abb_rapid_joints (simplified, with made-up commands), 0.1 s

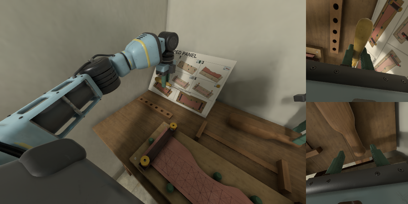R joints 123 33 -85 47 87 -93 -58, 679 -361 866, 0 1 -100, 95 -31 0, 66. L joints 125 19 -75 46 83 -102 106, 682 216 930, -1 -4 -100, 98 -19 0, 19. Torso joints 323. Base. Head 29 41. Camera 215 40 1231, 66 36 -66, 48 -88 0
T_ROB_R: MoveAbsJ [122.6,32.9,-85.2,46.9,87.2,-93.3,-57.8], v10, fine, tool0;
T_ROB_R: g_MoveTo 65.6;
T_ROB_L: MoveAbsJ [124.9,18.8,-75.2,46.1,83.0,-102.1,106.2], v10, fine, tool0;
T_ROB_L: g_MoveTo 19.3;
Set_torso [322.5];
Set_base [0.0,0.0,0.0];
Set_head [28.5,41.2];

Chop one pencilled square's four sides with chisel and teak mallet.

T_ROB_R: MoveAbsJ [122.1,33.7,-84.8,47.6,86.4,-92.9,-68.5], v50, fine, tool0;
T_ROB_L: MoveAbsJ [125.0,18.8,-75.2,46.0,83.0,-102.1,106.1], v20, fine, tool0;
T_ROB_L: g_MoveTo 0.0;
Set_base [0.1,0.0,0.0];
Set_head [28.5,41.3];
